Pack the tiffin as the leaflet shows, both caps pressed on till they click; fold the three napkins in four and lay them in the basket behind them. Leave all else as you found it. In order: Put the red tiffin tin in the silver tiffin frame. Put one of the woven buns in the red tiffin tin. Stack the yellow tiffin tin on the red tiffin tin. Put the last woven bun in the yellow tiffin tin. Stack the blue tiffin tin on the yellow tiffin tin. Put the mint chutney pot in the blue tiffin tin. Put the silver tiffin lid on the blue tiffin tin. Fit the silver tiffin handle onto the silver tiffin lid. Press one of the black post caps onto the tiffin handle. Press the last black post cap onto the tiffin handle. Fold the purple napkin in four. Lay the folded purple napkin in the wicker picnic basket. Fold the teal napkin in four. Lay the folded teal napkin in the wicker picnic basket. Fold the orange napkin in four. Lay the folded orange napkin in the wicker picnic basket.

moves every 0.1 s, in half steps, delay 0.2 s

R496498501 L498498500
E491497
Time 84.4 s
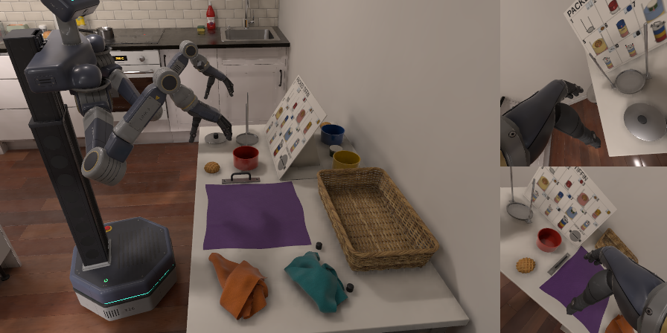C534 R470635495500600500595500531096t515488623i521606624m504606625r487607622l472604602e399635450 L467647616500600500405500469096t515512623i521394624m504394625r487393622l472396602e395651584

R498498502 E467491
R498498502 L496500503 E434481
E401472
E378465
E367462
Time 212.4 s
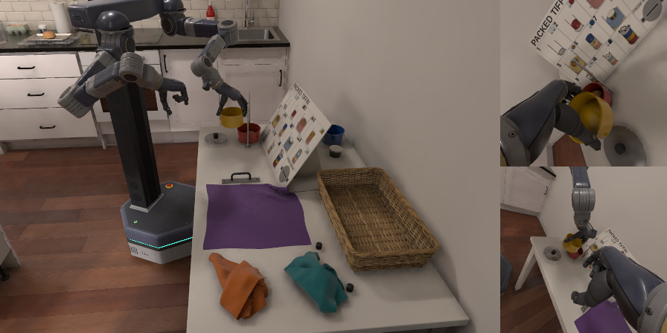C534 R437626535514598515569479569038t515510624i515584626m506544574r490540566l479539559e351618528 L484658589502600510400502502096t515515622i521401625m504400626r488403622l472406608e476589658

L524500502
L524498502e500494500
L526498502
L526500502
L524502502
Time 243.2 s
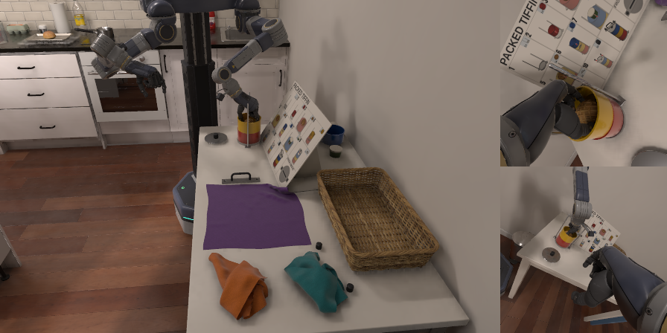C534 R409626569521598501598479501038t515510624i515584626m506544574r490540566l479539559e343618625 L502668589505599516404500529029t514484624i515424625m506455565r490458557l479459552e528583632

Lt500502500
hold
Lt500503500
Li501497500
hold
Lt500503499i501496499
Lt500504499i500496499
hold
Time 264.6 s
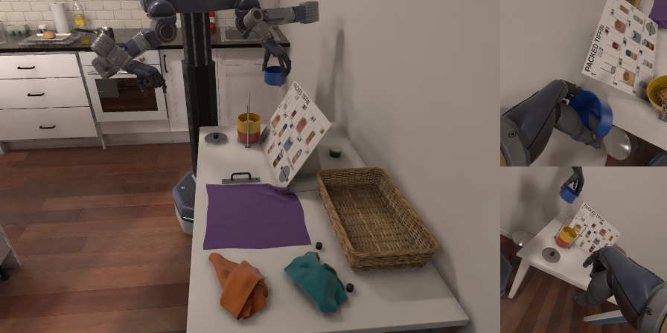C534 R409626569521598501598479501038t515510624i515584626m506544574r490540566l479539559e343618625 L527622624506600506418502557096t515513623i521396625m504398625r487401622l473408608e568571677

L447494453501488502500e443466430
L456496443500492500500e447476440
L467498437500494500500e452492447
L473500435498494501500e455504451
L474500433498494501500
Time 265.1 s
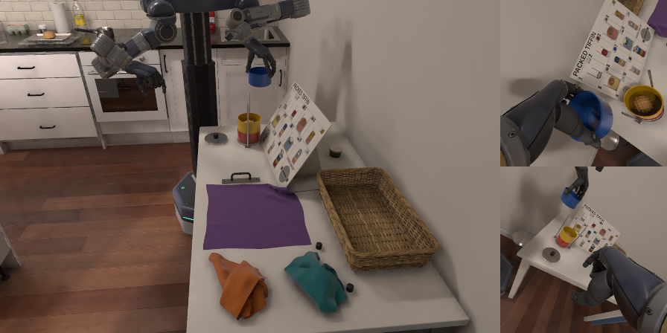C534 R409626569521598501598479501038t515510624i515584626m506544574r490540566l479539559e343618625 L511621612506600508412502547096t515513623i521396625m504398625r487401622l473407608e553561656

L476498435498494501500t498477504i498510502m501513500
L478500441500494500500
L480500450
L485498466497498500500
L492498481497498500500
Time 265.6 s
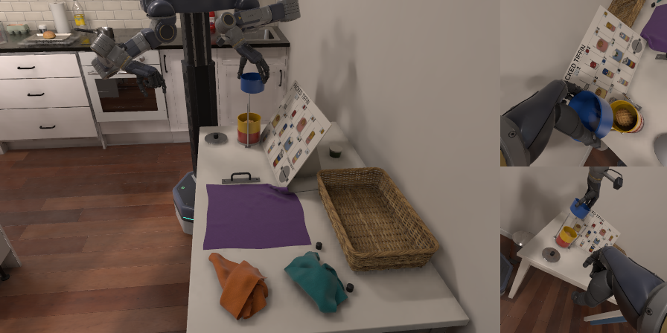C534 R409626569521598501598479501038t515510624i515584626m506544574r490540566l479539559e343618625 L503621594505600509409501541096t515512623i521398625m504398625r487401622l473407608e541563644

hold
L501498502
hold
hold
hold
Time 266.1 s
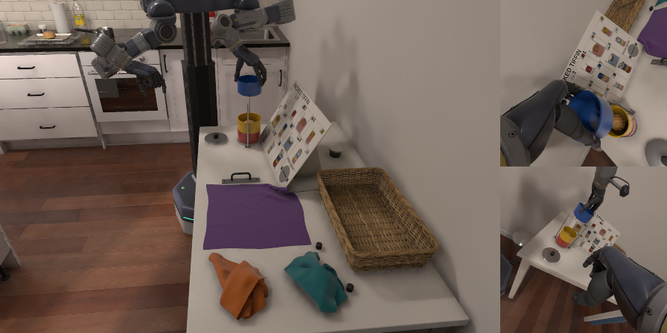C534 R409626569521598501598479501038t515510624i515584626m506544574r490540566l479539559e343618625 L501621588505600508408501540096t515512623i521398625m504398625r487401622l473407608e537564640

hold
hold
L502498506
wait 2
Li499507502
hold
L503500503
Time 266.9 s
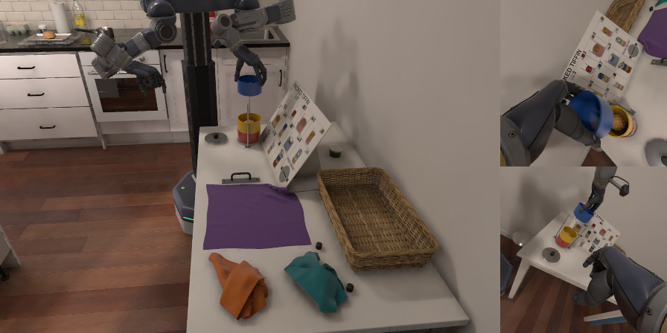C534 R409626569521598501598479501038t515510624i515584626m506544574r490540566l479539559e343618625 L501621588505600508408502540096t515512623i521398625m504398625r487401622l473407608e537564640

L501502502503500500500
L500506503506500501500
L500508503507500502500
L498514501506500501500e492496496
L498522501504500499500e487488497
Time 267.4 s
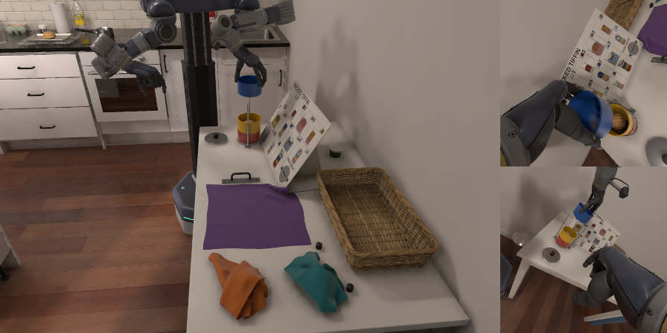C534 R409626569521598501598479501038t515510624i515584626m506544574r490540566l479539559e343618625 L501622588505599511408500540096t515512623i521397625m504398625r487401622l473406608e537565640

L501526502e490492498
L503528503e496506495
L501530504e501516494
L503530503e501516494
L501530502e498514494
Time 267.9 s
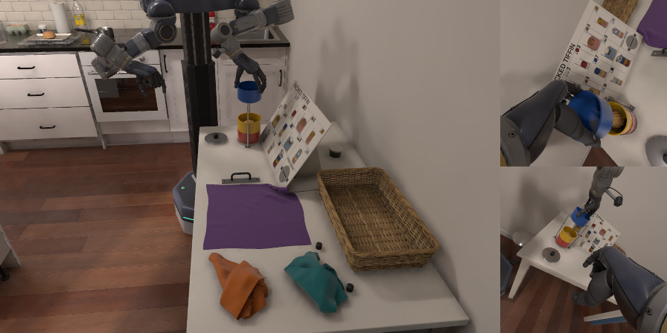C534 R409626569521598501598479501038t515510624i515584626m506544574r490540566l479539559e343618625 L501629588505599514408499540096t515512623i521397625m504398625r487401622l473406608e535564639

L500530503
L500530503
L500528503
L500530503
L501530502
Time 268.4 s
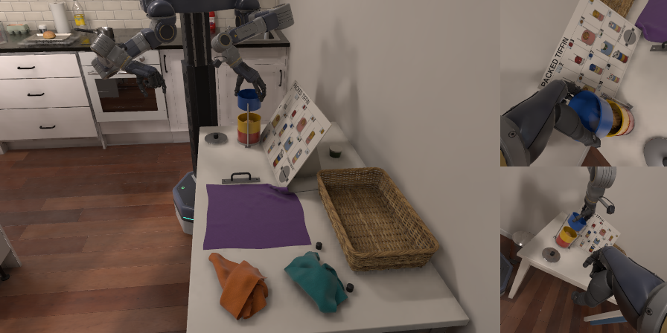C534 R409626569521598501598479501038t515510624i515584626m506544574r490540566l479539559e343618625 L501638588505599514408499540096t515512623i521397625m504398625r487401622l473406608e535568638

L501528502t498479504
L500524503
L501518504e497508497
L503510503e499504498
L503504503e500500500
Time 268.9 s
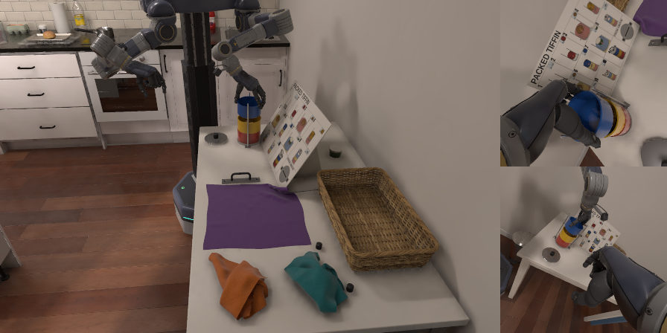C534 R409626569521598501598479501038t515510624i515584626m506544574r490540566l479539559e343618625 L501645588505599514408499540096t515512623i521397625m504398625r487401622l473406608e534574636

hold
hold
hold
L500500500
L499502498
L500504500
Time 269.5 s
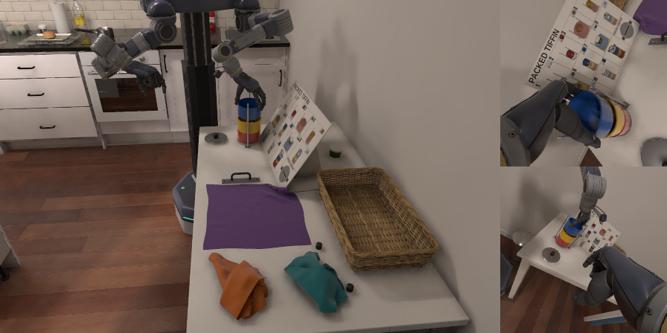C534 R409626569521598501598479501038t515510624i515584626m506544574r490540566l479539559e343618625 L501647588505599513408499540096t515512623i521397625m504398625r487401622l473406608e534574636

L501504502
L500504503
L500504503
L501502504
L501502504
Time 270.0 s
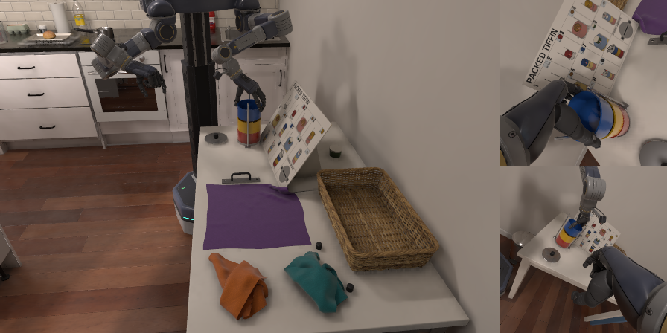C534 R409626569521598501598479501038t515510624i515584626m506544574r490540566l479539559e343618625 L501649587505599513408499540096t515512623i521397625m504398625r487401622l473406608e534575636

L501504504
L500504503
L501502502
L503502503
L501504504
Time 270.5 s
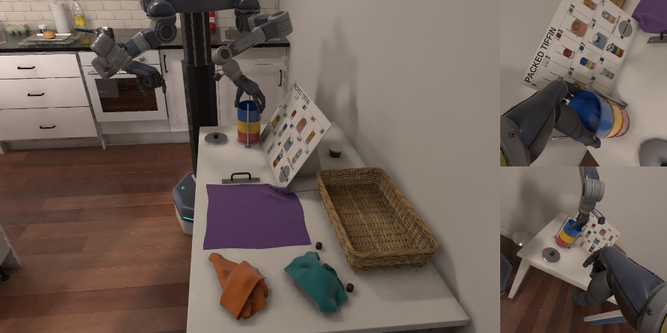C534 R409626569521598501598479501038t515510624i515584626m506544574r490540566l479539559e343618625 L501650587505599513408499540096t515512623i521397625m504398625r487401622l473406608e534576635

L500504503
L500504503
L501504502501500502500
L501504502
L501498502500500500500t499480504i500507502m500513501r500504501
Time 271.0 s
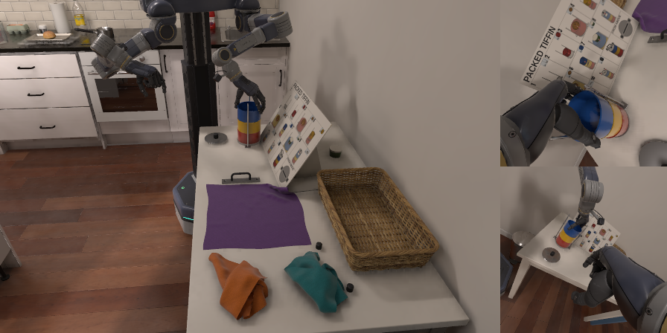C534 R409626569521598501598479501038t515510624i515584626m506544574r490540566l479539559e343618625 L501651587505599513408499540096t515512623i520397625m504398625r487401622l473406608e534576635

L501498504
hold
hold
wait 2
L500500503501500502500t499486503i500505501m501509500r501502500
Lt500496501i500502500m500503500r500501500l500499500
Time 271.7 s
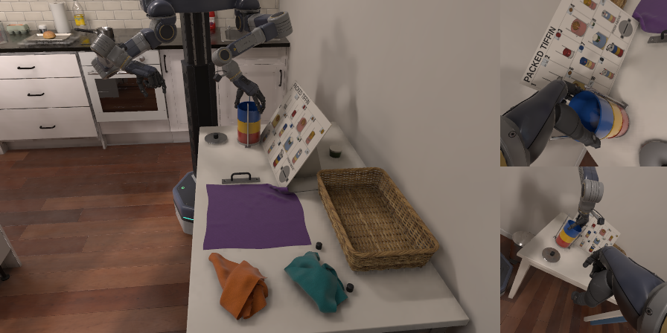C534 R409626569521598501598479501038t515510624i515584626m506544574r490540566l479539559e343618625 L501651587505599513408500540096t515512623i521397625m504399626r487401622l473406608e534576635

Lt500501500i500499500m500499500r500499500
Lt500502498i500497499m500498500r500498500l500498499
Lt499503498i500496499m500497500r500497500l500497499
Lt499505497i500496498m500495499r500494500l500495498
Lt499509495i500488493m500489495r500487495l500490495
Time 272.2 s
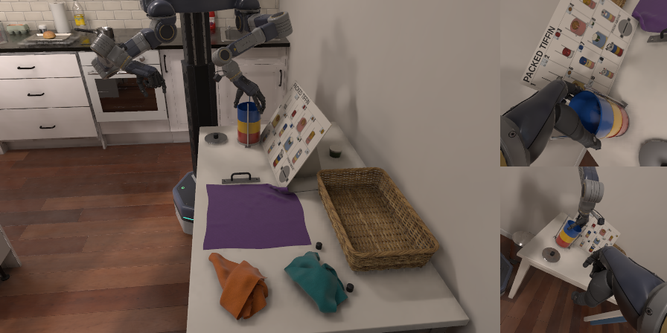C534 R409626569521598501598479501038t515510624i515584626m506544574r490540566l479539559e343618625 L501651587505599514408499540096t515514622i521394624m504397625r487400622l472406607e534576635

L503500503t500505497i500488493l500487492
Lt501501499i500491495r501492496
Lt503499501
Lr500498499l500496497
Lt502500500r500499499l499496497
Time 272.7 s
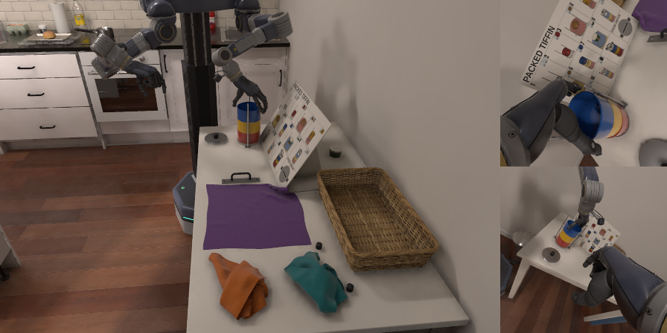C534 R409626569521598501598479501038t515510624i515584626m506544574r490540566l479539559e343618625 L501651587505599514408499540096t515521618i521387621m504385621r487386618l473392600e534576635

Lt499500499
hold
hold
L500494503
L500486503
L500474503
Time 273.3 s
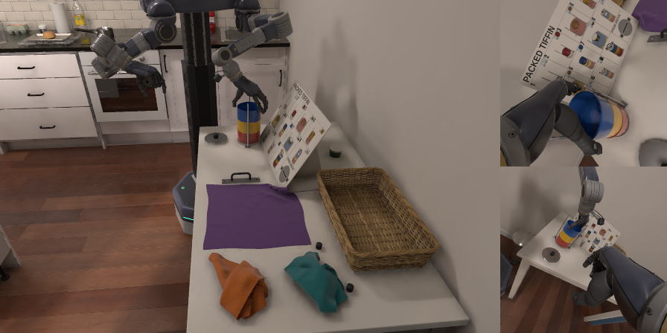C534 R409626569521598501598479501038t515510624i515584626m506544574r490540566l479539559e343618625 L501651587505599514408499540096t516520618i521387621m504385620r487385617l472390598e534576635

L503464503
L503456503
L503452503
L500450503e501470507
L500450503e498468507
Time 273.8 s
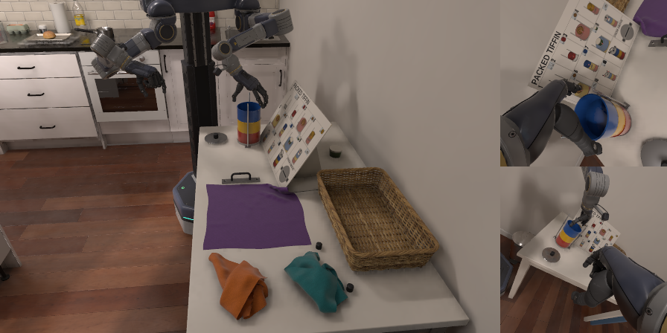C534 R409626569521598501598479501038t515510624i515584626m506544574r490540566l479539559e343618625 L501643587505599514408499540096t516520618i520387621m504385620r487385617l472389598e534573636

L500454503
L503462503
L503472503
L501482502
hold
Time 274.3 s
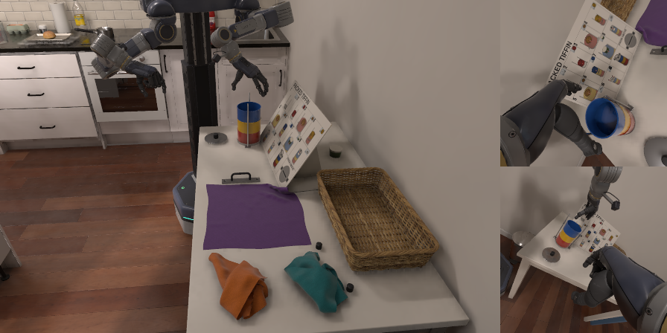C534 R409626569521598501598479501038t515510624i515584626m506544574r490540566l479539559e343618625 L501631587505599514408499540096t516520618i520387621m504385620r487385617l472389598e535566638

hold
hold
Lt499500501i500497498m500501500l500498498
Lt500498502i499499499m500517502r500509503l500499499
L501498504t500495503i497503501m500547492r500536501l501520509
Lt500492504i495506502m502565466r501566479l504555502
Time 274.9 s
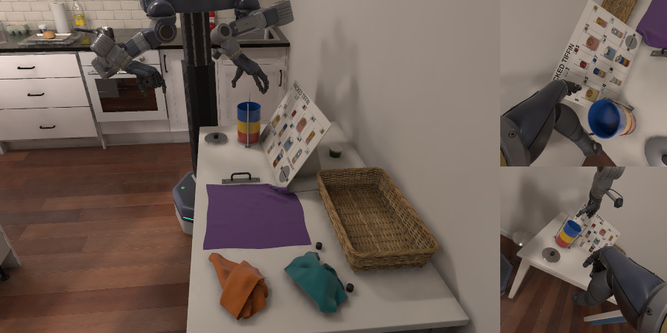C534 R409626569521598501598479501038t515510624i515584626m506544574r490540566l479539559e343618625 L501629587505599514408499540096t515521618i520387621m504385620r487385617l472389598e535565638

Lm502548457r502563456l507568474
Lt500496502m502523464r503535452l505547454
Ll503517464
hold
Lr500500496l501500498
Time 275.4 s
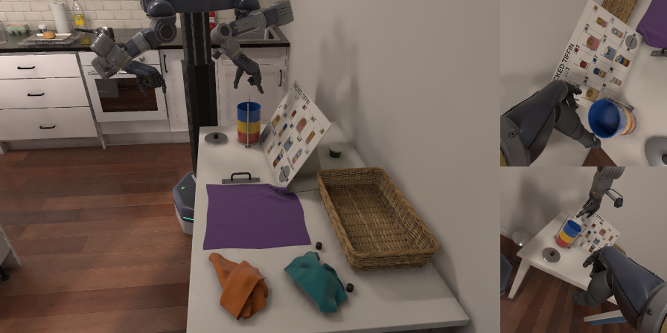C534 R409626569521598501598479501038t515510624i515584626m506544574r490540566l479539559e343618625 L501629587505599514408499540073t515513623i515396624m506454580r490459579l479460578e535565638

Lm500500499l501500498
hold
Ll500500498
hold
Ll500500499
hold
Ll500499499
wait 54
L504500512
L509500521498502501500t500499501i500499500
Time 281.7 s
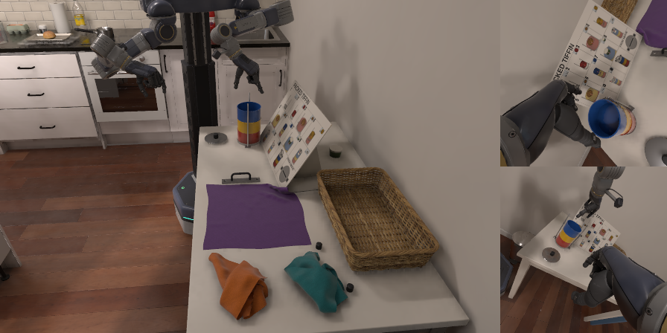C534 R409626569521598501598479501038t515510624i515584626m506544574r490540566l479539559e343618625 L501629587505599514408499540071t515512623i515396624m506457574r490460566l479461560e535565639

L517498537
L524496552497502500500i500501500e537486529
L530496566496504501500i500501500e543480540
L532498572496504501500t500499500
L535498575497504503500
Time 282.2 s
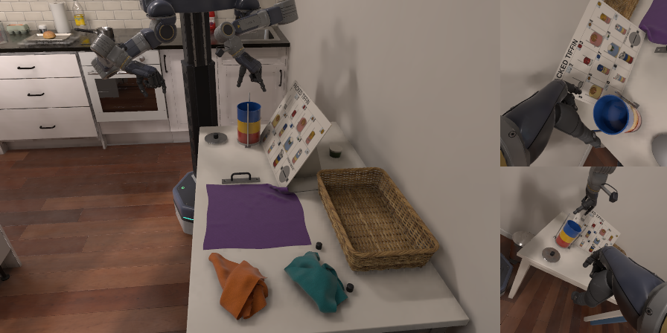C534 R409626569521598501598479501038t515510624i515584626m506544574r490540566l479539559e343618625 L504629594505599512409499541070t515511623i515395624m506457574r490460566l479461560e540564643

L536500573497506503500t500499501i500501501
L544502570497506500500
L550502562497508500500t500498501i500502501e557510570
L560504552498514501500e564534582
L568506543498518501500e566552594
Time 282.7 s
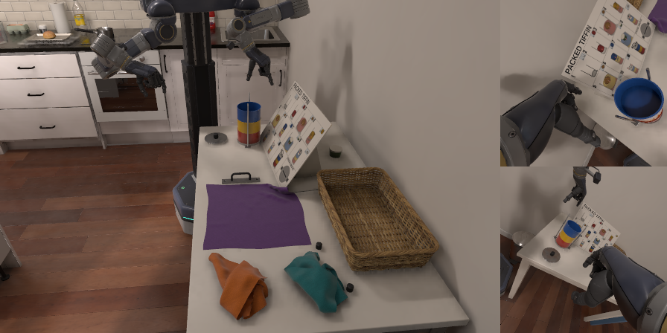C534 R409626569521598501598479501038t515510624i515584626m506544574r490540566l479539559e343618625 L514629613504600508411500546069t515510623i515397624m506457574r490460566l479461560e555561658

L573508536498518501500e559554604
L575510535498518501500i500501500e548552616
L573508533498518501500t500495501i500505501m500500499r500500499l500500499
L572508532498518501500t500498500i500501500m501500500r500500499
L574512528498518501500r501500500
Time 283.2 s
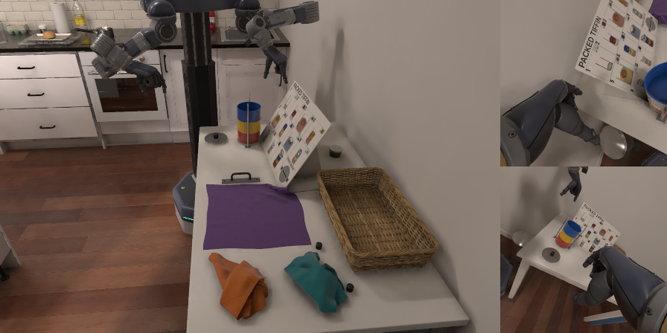C534 R409626569521598501598479501038t515510624i515584626m506544574r490540566l479539559e343618625 L532631624504600506419500559066t515508624i515399625m506457574r490460566l479461560e571573685

L573518520497518500500i499500500m500500501r500500501e497518613
L572526509497520500500i499500500
L569536496497520500500t500499500i500502500
L564542484497520500500i501501500
L559544478496520498500
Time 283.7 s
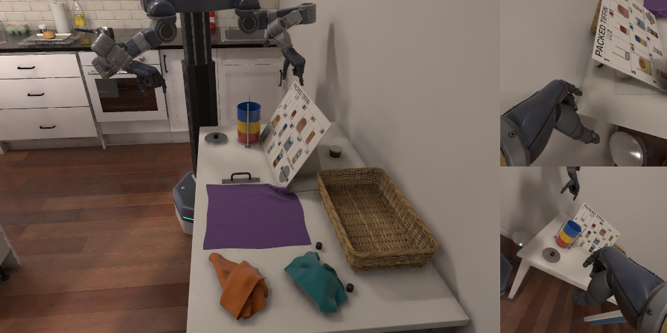C534 R409626570521598501598479501038t515510624i515584626m506544574r490540566l479539559e343618625 L552635629504600504431500572062t515506624i515401625m506457575r490460566l478461559e572579716

L558546476496518498500
L556546477497518500500t500499500i500501500e498526504
L556546477497520500500t500495501i500505501m500500499r500500499e499520496
L557548475496520498500t499500500i499500500e501522492
L555548473496518498500t500496501i500504501e503522485
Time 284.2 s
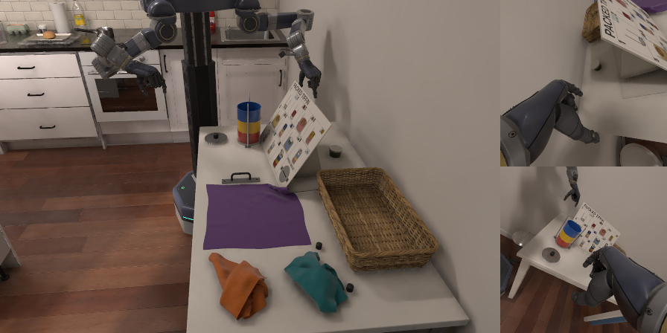C534 R409626569521598501598479501038t515510624i515584626m506544574r490540566l479539559e343618625 L569648623504600501446502584060t515505624i516402625m506457575r490460566l478461559e570588722

L554546472497518500500t500500499i500499499e505518478
L548544464497518500500t500495501i500505501e506522467
L540544454496516498500t500501499i500499499m500500501e508524455
L529538443496510498500t500497500i500503500m501500500
L517534435t500501499i500498499m500500501
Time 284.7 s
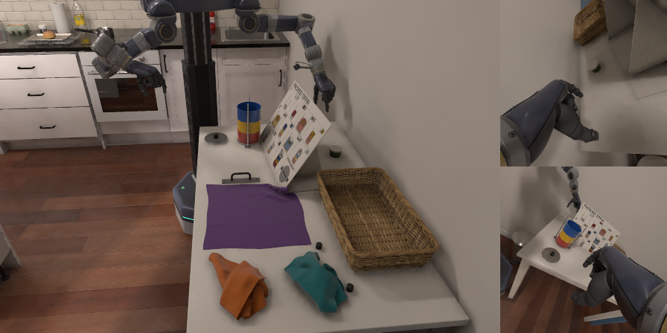C534 R409626569521598501598479501038t515510624i515584626m506544574r490540566l479539559e343618625 L585661615504600498461504592055t515501625i515406626m506457574r490460566l478461559e571593717

L510530430497502500500
L507528430i500499500
L506524438499502498500e496514428
L506520447499502498500
L504514463
